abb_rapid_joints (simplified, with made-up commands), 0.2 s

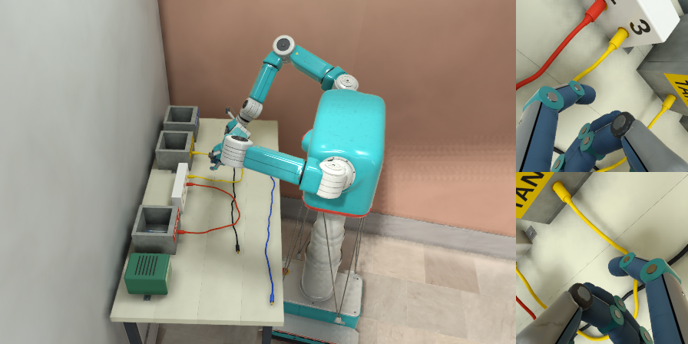R joints 98 51 -114 112 52 -44 -89, 516 -175 120, 51 11 -85, -83 -18 -53, 0, tips 0 24 80, 17 0 123, 0 -6 96, -16 0 123. L joints 97 18 -101 86 63 -64 -65, 528 -9 120, 54 1 -84, 81 25 53, 0, tips 0 -23 80, 17 0 123, 0 6 96, -17 0 123. Torso joints 489. Base. Camera 59 1332 1373, 15 -72 -67, -97 -23 3
T_ROB_R: MoveAbsJ [98.5,50.9,-114.5,111.7,51.8,-44.4,-89.3], v10, fine, tool0;
T_ROB_R: g_MoveTo 0.0;
T_ROB_R: Set_thumb [0.0,23.6,79.5];
T_ROB_R: Set_index [16.8,0.0,122.9];
T_ROB_R: Set_middle [0.0,-6.0,95.7];
T_ROB_R: Set_ring [-16.5,0.0,122.7];
T_ROB_L: MoveAbsJ [97.3,17.8,-101.2,85.9,62.6,-64.3,-65.0], v10, fine, tool0;
T_ROB_L: g_MoveTo 0.0;
T_ROB_L: Set_thumb [0.0,-23.2,79.5];
T_ROB_L: Set_index [16.8,0.0,122.8];
T_ROB_L: Set_middle [0.0,6.2,96.1];
T_ROB_L: Set_ring [-16.8,0.0,123.0];
Set_torso [488.9];
Set_base [0.0,0.0,0.0];

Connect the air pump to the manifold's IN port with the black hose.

T_ROB_R: MoveAbsJ [98.5,50.8,-114.5,111.7,51.8,-44.6,-89.2], v100, fine, tool0;
T_ROB_R: Set_thumb [0.0,23.7,85.3];
T_ROB_R: Set_index [16.7,0.0,122.9];
T_ROB_R: Set_middle [0.0,-13.8,83.5];
T_ROB_R: Set_ring [-16.4,0.0,122.7];
T_ROB_L: MoveAbsJ [97.3,17.9,-101.2,86.1,62.5,-64.3,-64.8], v80, fine, tool0;
T_ROB_L: Set_thumb [0.0,-23.2,85.0];
T_ROB_L: Set_index [17.1,0.0,122.9];
T_ROB_L: Set_middle [0.0,13.8,82.9];
T_ROB_L: Set_ring [-17.3,0.0,123.1];
Set_base [0.2,-1.9,1.9];
